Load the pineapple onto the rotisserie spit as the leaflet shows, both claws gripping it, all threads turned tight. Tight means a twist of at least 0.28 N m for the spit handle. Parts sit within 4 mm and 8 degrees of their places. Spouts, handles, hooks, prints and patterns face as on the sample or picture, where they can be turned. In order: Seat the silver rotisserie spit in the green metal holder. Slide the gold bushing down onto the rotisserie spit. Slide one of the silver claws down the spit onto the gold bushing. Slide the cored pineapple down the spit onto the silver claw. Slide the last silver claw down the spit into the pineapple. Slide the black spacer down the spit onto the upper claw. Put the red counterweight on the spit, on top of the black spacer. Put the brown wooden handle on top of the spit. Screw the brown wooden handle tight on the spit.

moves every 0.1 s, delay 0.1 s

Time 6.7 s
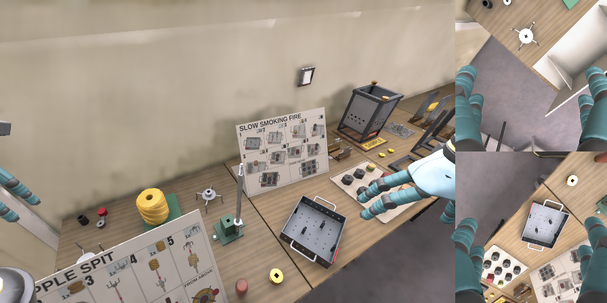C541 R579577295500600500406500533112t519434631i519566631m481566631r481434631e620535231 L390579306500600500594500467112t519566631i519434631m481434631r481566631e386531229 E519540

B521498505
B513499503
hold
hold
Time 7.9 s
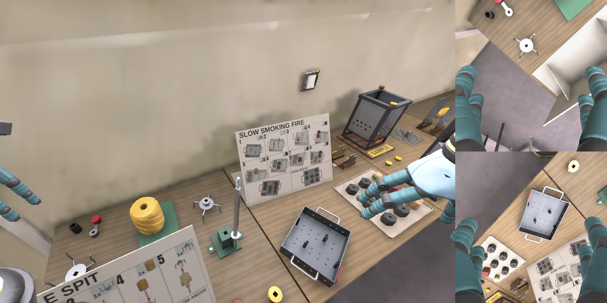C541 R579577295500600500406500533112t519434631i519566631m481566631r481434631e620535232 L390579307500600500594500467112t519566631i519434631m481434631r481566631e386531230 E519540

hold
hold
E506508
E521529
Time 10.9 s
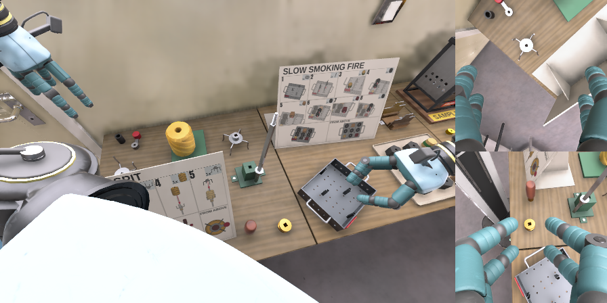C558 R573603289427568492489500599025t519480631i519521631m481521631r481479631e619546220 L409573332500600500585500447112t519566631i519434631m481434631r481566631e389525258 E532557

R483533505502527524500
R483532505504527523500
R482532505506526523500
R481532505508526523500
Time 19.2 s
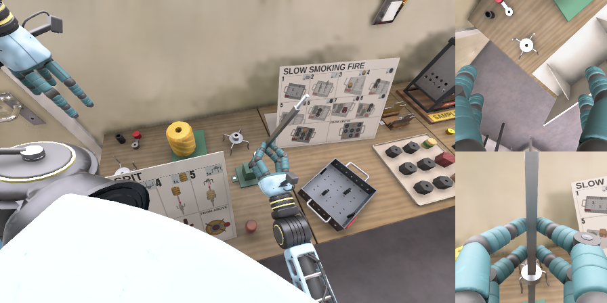C558 R527615324480485597596516523003t519491630i519510631m481510631r481490630e555619196 L410573332500600500585500447112t519566631i519434631m481434631r481566631e390525258 E532557

hold
hold
R500499499500501500500
R500500499
R500501499
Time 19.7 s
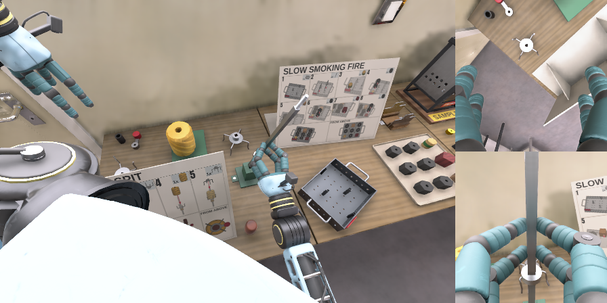C558 R527615324480485597596516522003t519491630i519510631m481510631r481490630e555619196 L410573332500600500585500447112t519566631i519434631m481434631r481566631e390525258 E532557

R500502499
R500502499
R501502499
R501502499
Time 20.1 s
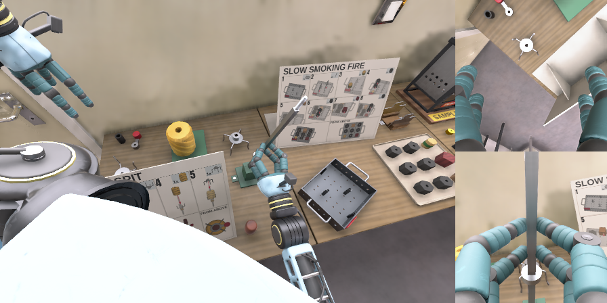C558 R527616324481485597596516522003t519491630i519510631m481510631r481490630e554619196 L410573332500600500585500447112t519566631i519434631m481434631r481566631e390525258 E532557

hold
R503500497
R505499496
R506499495
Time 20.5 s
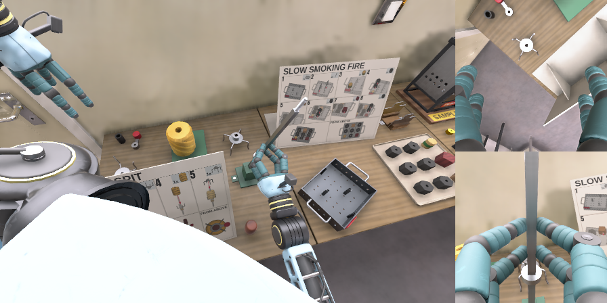C558 R527617324480485597596516522003t519491630i519510631m481510631r481490630e554619196 L410573332500600500585500447112t519566631i519434631m481434631r481566631e390525258 E532557

R506499496
R503499497500500498500
R500499499499500497500
R495499502497500494500
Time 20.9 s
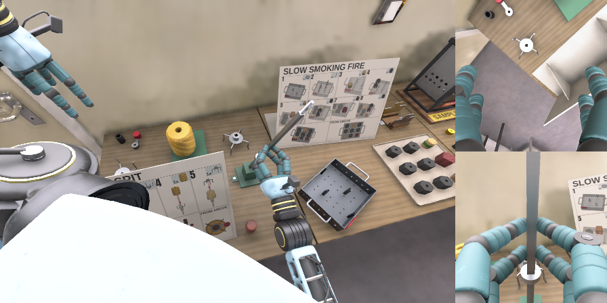C558 R528617323480485597596515522003t519491630i519511631m481510631r481490630e556619195 L410573332500600500585500447112t519566631i519434631m481434631r481566631e390525258 E532557

R492499505495501493500
R489499506494501491500
R487499507494500490500
R486500507494500489500t500527483
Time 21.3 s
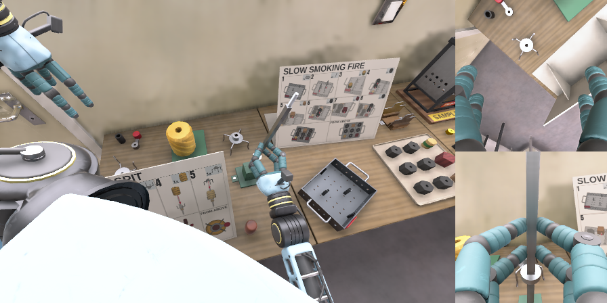C558 R525617325480492598597509521003t519491630i519511631m481510631r481490630e553619196 L410573332500600500585500447112t519566631i519434631m481434631r481566631e390525258 E532557

R487500507494500490500
R491499504
R496499502498500497500
hold
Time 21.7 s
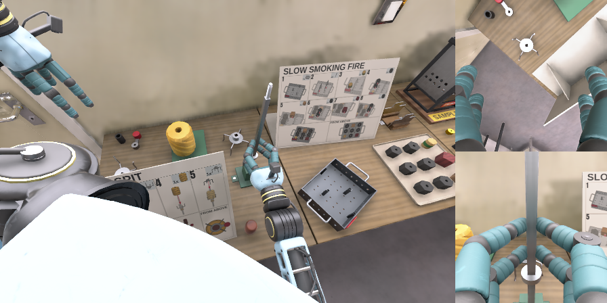C558 R521617328480500598598500520003t519491630i519510631m481510631r481490630e548619199 L410573332500600500585500447112t519566631i519434631m481434631r481566631e390525258 E532557

hold
hold
R500502498
R500507498
R500514499
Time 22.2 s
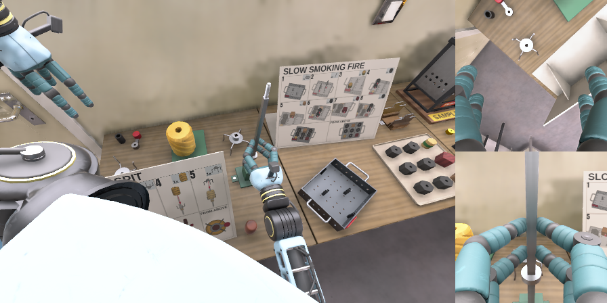C558 R521618328480501598598500520003t519491630i519510631m481510631r481490630e547619199 L410573332500600500585500447112t519566631i519434631m481434631r481566631e390525258 E532557

R501521499
R501524499
R500525499
R500521499
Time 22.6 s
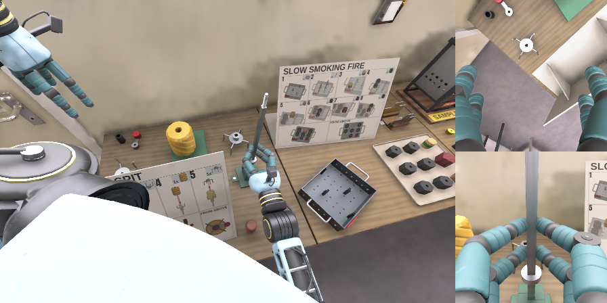C558 R521625328480501598598499520003t519491630i519510631m481510631r481490630e548619199 L410573332500600500585500447112t519566631i519434631m481434631r481566631e390525258 E532557

R500517499
R501512499
R501508499
hold
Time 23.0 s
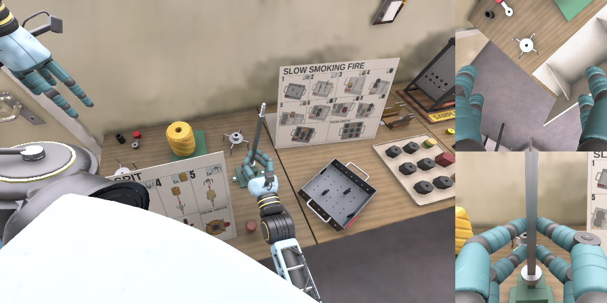C558 R521632328480501598598499520003t519491630i519510631m481510631r481490630e549619200 L410573332500600500585500447112t519566631i519434631m481434631r481566631e390525258 E532557

hold
R500500499
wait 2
Rt500515493i500475485m500475485r500524486
Rt500501500i500501500m500499500r500499500
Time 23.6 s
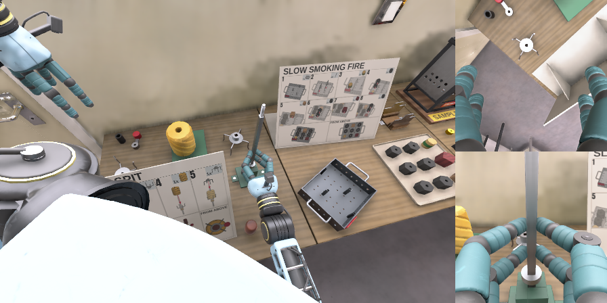C558 R521632328480501598598499520003t519491630i519510631m481510631r481490630e549619201 L410573332500600500585500447112t519566631i519434631m481434631r481566631e390525258 E532557

Rt500498500i500502500m500502500r500498500
Rt500496500i500504500m500504500r500496500
Rt500489500i500510500m500510500r500490500
Rt500485500i500513500m500514499r500486500
Rt500490500i500510500m500510500r500489500
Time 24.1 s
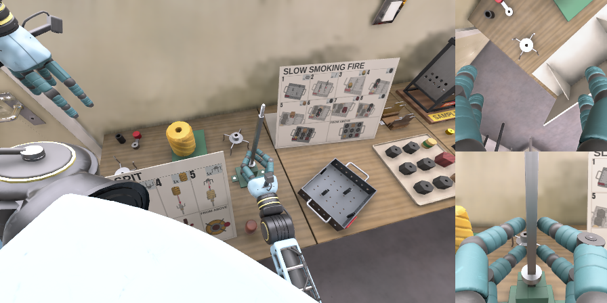C558 R521632328480501598598500520015t519485630i519516631m481516631r481485631e549619200 L410573332500600500585500447112t519566631i519434631m481434631r481566631e390525258 E532557

Ri500505500r500494500
Rt500499501
hold
R501500497
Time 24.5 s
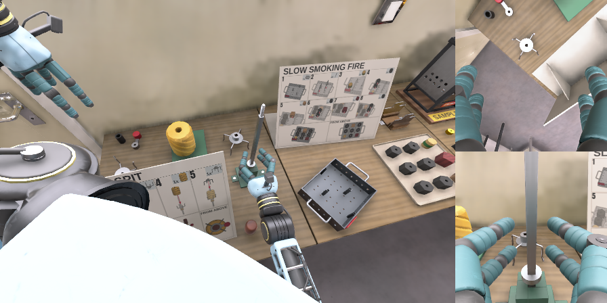C558 R521632328480501598598500520034t519475631i519525631m481525631r481475631e549619201 L410573332500600500585500447112t519566631i519434631m481434631r481566631e390525258 E532557

R502499494
R505500486499500500500t500493500i500508500m500508500r500492500
R510502477498501499500
R517507465494503499500r500494500
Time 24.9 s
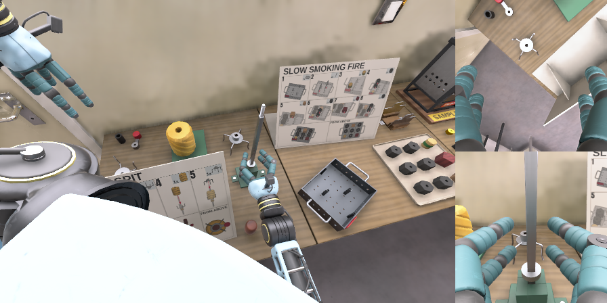C558 R521632327480501598598500520035t519474631i519526631m481525631r481474631e549619198 L410573332500600500585500447112t519566631i519434631m481434631r481566631e390525258 E532557

R525511454490505498500
R532515446485508498500
R536518441481510498500
R538521441479511498500e486474446
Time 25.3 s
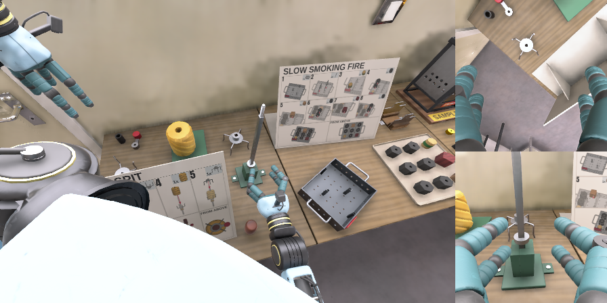C558 R529636312485512598599500515049t519468631i519533631m481533631r481468631e549616183 L410573332500600500585500447112t519566631i519434631m481434631r481566631e390525258 E532557

R537525443478511498500
R533527450480510499500
R528529460483509500500
R520526472487507500500
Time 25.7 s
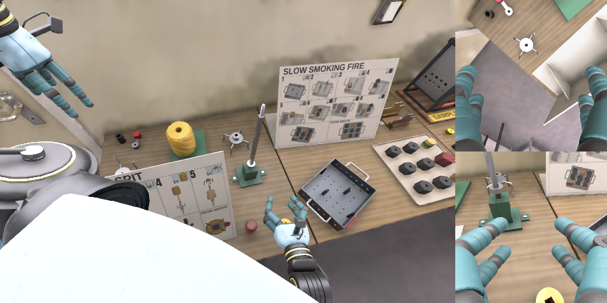C558 R542645292497537593600500503049t519467631i519533631m481533631r481468631e546607167 L409573332500600500585500447112t519566631i519434631m481434631r481566631e390525259 E532557

R512521484492505500500
R506514492
hold
hold
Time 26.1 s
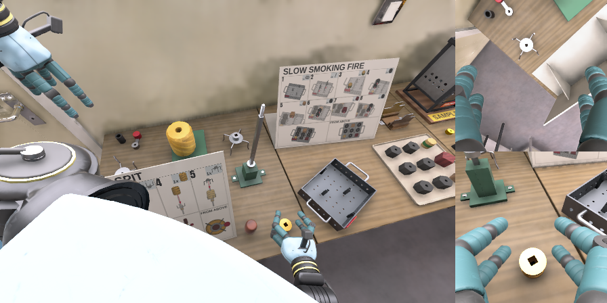C558 R547653284502548588600500497049t519467631i519533631m481533631r481468631e543604163 L409573332500600500585500447112t519566631i519434631m481434631r481566631e390525259 E532557

hold
R501500500499500500500
hold
hold
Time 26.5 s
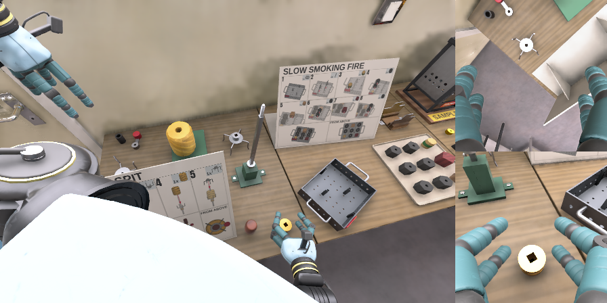C558 R547653284503548588600500497049t519467631i519533631m481533631r481468631e543604163 L409573332500600500585500447112t519566631i519434631m481434631r481566631e390525259 E532557

hold
R501502499
R502505499
R502511499
R502516500
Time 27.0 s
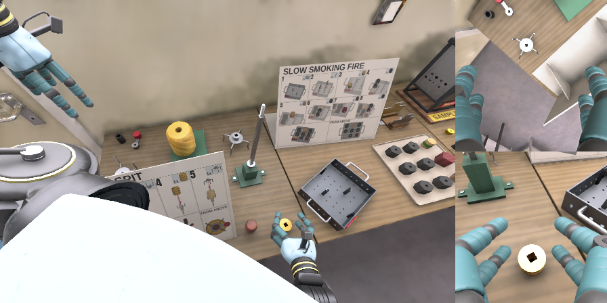C558 R547654284503548587600500497049t519467631i519533631m481533631r481468631e543604163 L409573332500600500585500447112t519566631i519434631m481434631r481566631e390525259 E532557

R501519500
R501518500
R501513499
R501508499
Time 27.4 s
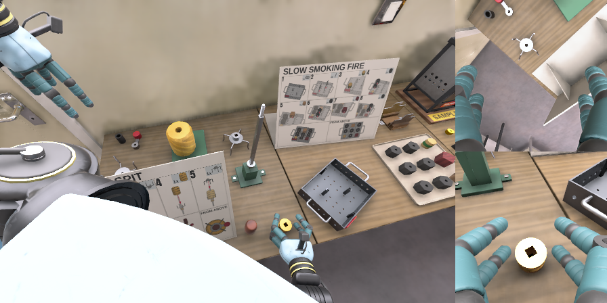C558 R547660284503548587600500497049t519467631i519533631m481533631r481468631e543606165 L409573332500600500585500447112t519566631i519434631m481434631r481566631e390525259 E532557

hold
hold
hold
R500500500t500512500i500488500m500488500r500512500
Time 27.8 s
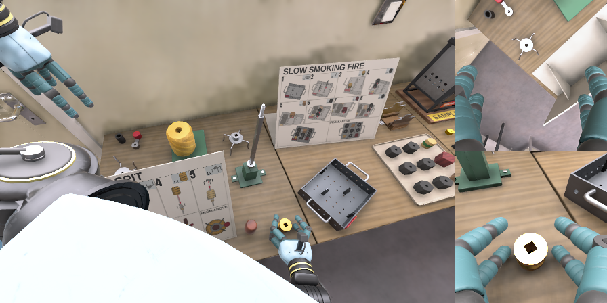C558 R547662284503548587600500497049t519467631i519533631m481533631r481468631e543606165 L409573332500600500585500447112t519566631i519434631m481434631r481566631e390525259 E532557

hold
Rt500502500i500497500m500497500r500503500
Rt500504498i500492498m500491498r500509498
Rt500508496i500486495m500484495r500516495
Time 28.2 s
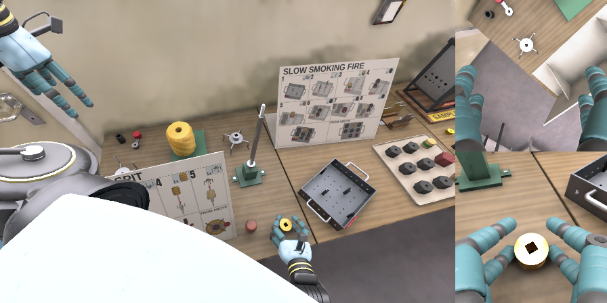C558 R547662284503548587600500497033t519476631i519525631m481526631r481474631e543606165 L409573332500600500585500447112t519566631i519434631m481434631r481566631e390525259 E532557

Rt500513495i500481493m500479493r500520493
Rt500508497i500487495
Ri500494498
Rt500501501r500519494
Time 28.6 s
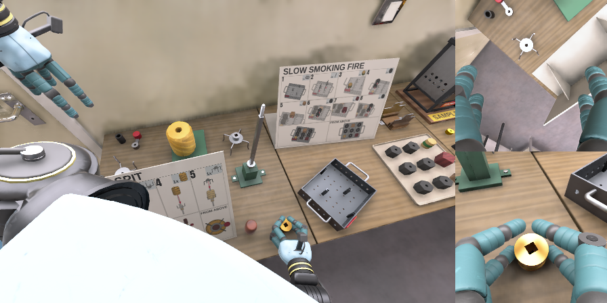C558 R547662284503549587600500497004t519487627i519508625m481524631r481476631e543606165 L409573332500600500585500447112t519566631i519434631m481434631r481566631e390525259 E532557

Rt500500501i500500501m500481494r500518494
Rt500499501i500502501m500482494r500517495
Rt500492504i500514506m500496501r500504501
R501499500m500495500
R501497500m500494500r500506500
R501492500m500493499r500507499
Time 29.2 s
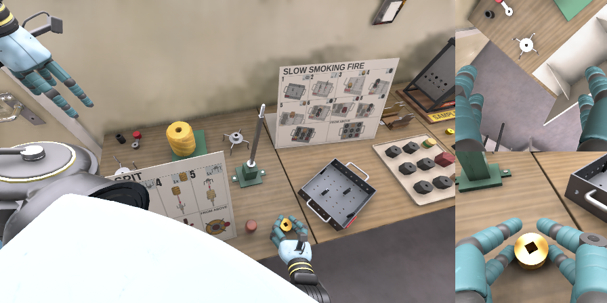C558 R547662284503548587600500497018t519482631i519516630m481525632r481475632e543606165 L409573332500600500585500447112t519566631i519434631m481434631r481566631e390525259 E532557

R501485499t500499500m500492499r500508499
R501482499m500491499
R501484499m500490498r500509498
R501489500r500510498
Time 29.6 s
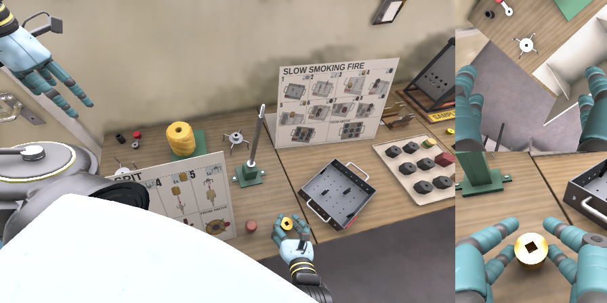C558 R547658284503549587600500497025t519479631i519521631m481525632r481475633e543605164 L409573332500600500585500447112t519566631i519434631m481434631r481566631e390525259 E532557

Rm500489497r500511497
Rr500512497
Rm500488496r500512496
Rm500487496r500513496
Rr500514496
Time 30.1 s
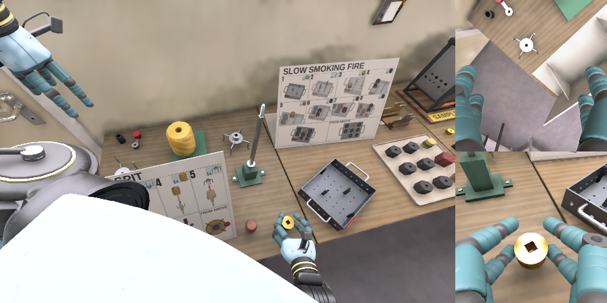C558 R547655284503549587600500497025t519479631i519521631m481524632r481476632e543605163 L409573332500600500585500447112t519566631i519434631m481434631r481566631e390525259 E532557

Rm500486495r500514495
Rm500485495r500515495
R501500500
Rm500484495r500516495
Rr500517495
Rm500483494r500517494
Rm500482494r500518494
hold
R501499500m500481494r500519494
R501495502500498500500m500481493r500520493
R502489505500495500500m500480493
R502479510500490500500r500521493
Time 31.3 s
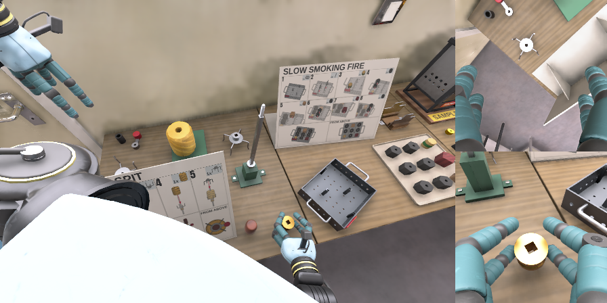C558 R547655285502549587600500497025t519479631i519521631m481524632r481476632e543605164 L409573332500600500585500447112t519566631i519434631m481434631r481566631e390525259 E532557

R503468515500485500500m500479493r500522492
R504456521501479500500m500478492e584506521
R504448525500475500500r500523492e599499534
R504444527500472500500m500477492r500523491e601490546
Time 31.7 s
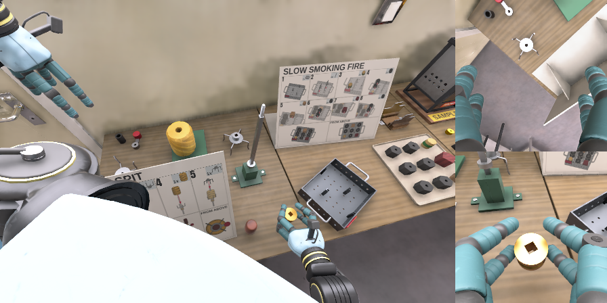C558 R548644290488548587599500513025t519479631i519521631m481524632r481476632e561607167 L410573332500600500585500447112t519566631i519434631m481434631r481566631e390525259 E532557

R503442528500471500500r500524491
R500442528500471500500m500476491
R497441527500471500500r500525491
R493441527500471500500m500475491r500525490
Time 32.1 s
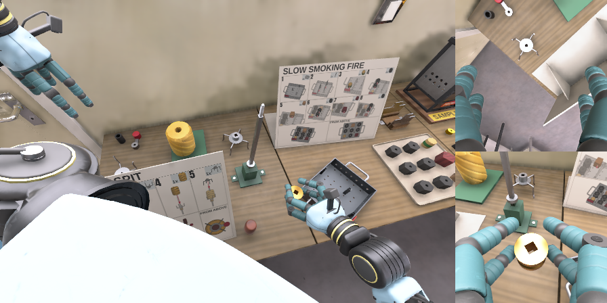C558 R547625299460549578589500545025t519479631i519521631m481524632r481476632e592603184 L409573332500600500585500447112t519566631i519434631m481434631r481566631e389525259 E532557

R489440527500470501500r500526490
R486440528500470501500m500474490
R484440528501470501500r500527490
R483441528501472500500m500473490r500527489
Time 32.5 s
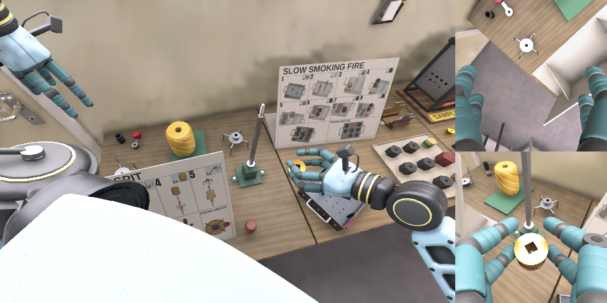C558 R544604309436549559568500573025t519479631i519521631m481524632r481476632e604597207 L409573332500600500585500447112t519566631i519434631m481434631r481566631e389525258 E532557

R481441527501474500500m500473489r500528489
R477443526500478500500m500472489
R472446525500482500500r500529488
R467451523501488500500m500471488
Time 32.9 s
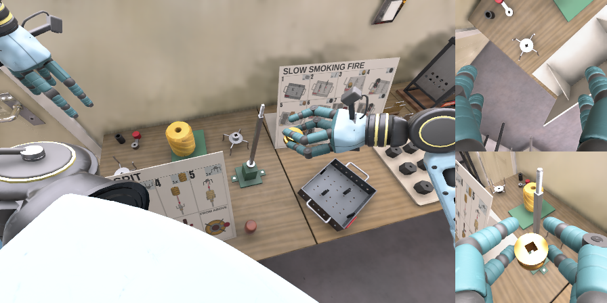C558 R537584318420549535540500591025t519479631i519521631m481524632r481476632e601590233 L409573332500600500585500447112t519566631i519434631m481434631r481566631e389525258 E532557

R464456521501492500500r500530488
R467465518m500470488
R473475514500498500500r500531487
R483487509m500469487
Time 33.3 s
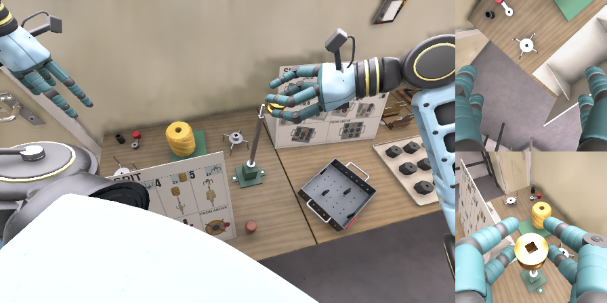C558 R525568327416549524528500596025t519479631i519521631m481524632r481476632e594580251 L409573332500600500585500447112t519566631i519434631m481434631r481566631e390525258 E532557

R491495504501500501500
R497499501m500468486r500532486
hold
Rm500467486r500533486
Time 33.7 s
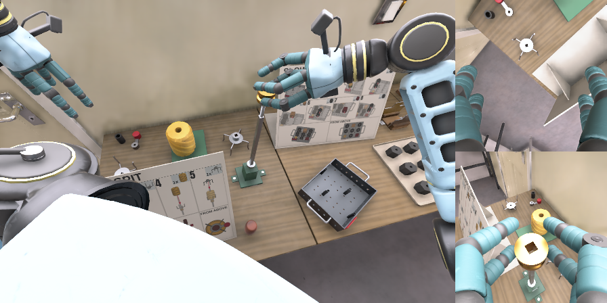C558 R520565329416549524527500596025t519479631i519521631m481524632r481476632e591577255 L409573332500600500585500447112t519566631i519434631m481434631r481566631e390525258 E532557

Rm500467485r500533485
Rm500466485
Rr500534485
Rm500465485
R501499497m500465484r500535484
Rm500464484
Rm500464483r500536483
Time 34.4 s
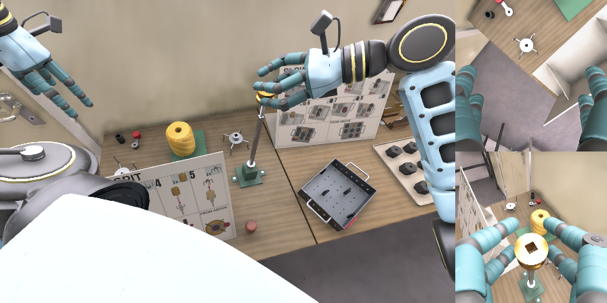C558 R520565330416549524527500596025t519479631i519521631m481524632r481477632e591577255 L409573332500600500585500447112t519566631i519434631m481434631r481566631e389525258 E532557

hold
Rm500463483
Rm500463482r500537482
Rm500462482
R500500497r500538482
R500502497m500462481r500538481
R500505498m500461481
R500509498500501500500m500461480r500539481
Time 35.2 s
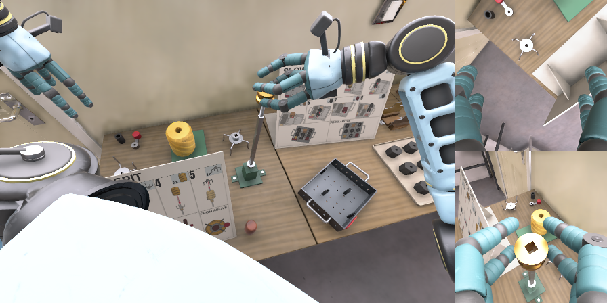C558 R520566329416549524527500596025t519479631i519521631m481524632r481477632e591578255 L409573332500600500585500447112t519566631i519434631m481434631r481566631e389525258 E532557

R500512498
R501515498
R501518498r500539480
R501521498
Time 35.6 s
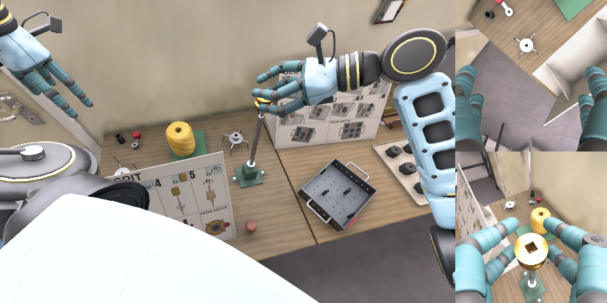C558 R520570329416549525528500596025t519479631i519521631m481523632r481477632e591580253 L409573332500600500585500447112t519566631i519434631m481434631r481566631e390525258 E532557

R500522498
R500522498
R500527498
R501534498
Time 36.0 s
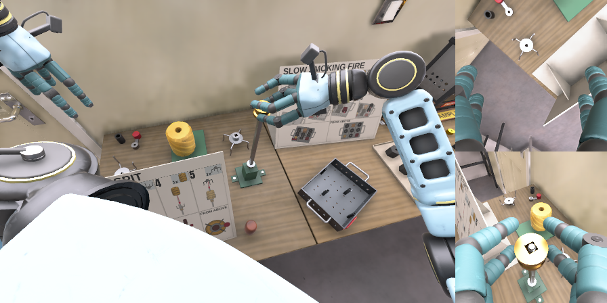C558 R520578329416549525528500596025t519479631i519521631m481523632r481477632e591584251 L409573332500600500585500447112t519566631i519434631m481434631r481566631e389525258 E532557

R501542498
R501547498
R501549498
R501550498
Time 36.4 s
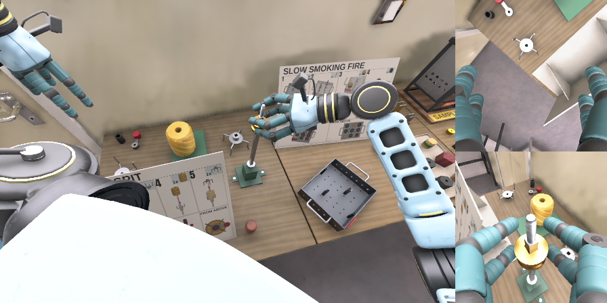C558 R520592329416548525528500596025t519479631i519521631m481523632r481477632e590590247 L409573332500600500585500447112t519566631i519434631m481434631r481566631e389525258 E532557

R501550498
R500550498
R500550498
R500551498
